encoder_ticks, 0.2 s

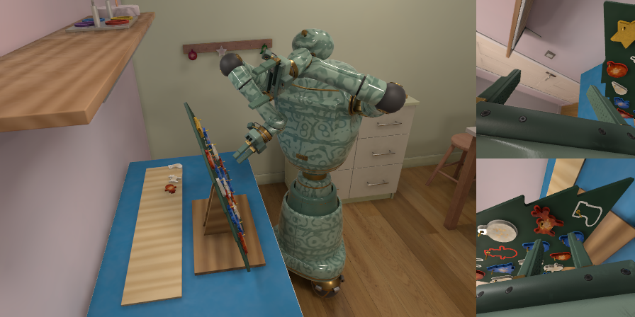R joints 133 2 -130 125 -151 107 2, 489 -109 212, 76 -37 -53, -61 -13 -78, 40. L joints 124 30 -80 101 66 -85 -158, 629 77 562, 97 -17 -16, -20 -29 -94, 110. Torso joints 280. Base. Camera 1391 612 862, -68 -54 -49, -61 79 -4
3561,2072,567,3469,325,3270,2075,40,3461,2384,1140,3195,2803,1084,249,110,280,0,0,2048

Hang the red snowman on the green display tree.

3589,2203,601,3559,375,3241,2067,40,3461,2383,1140,3195,2804,1084,249,110,280,0,0,2048
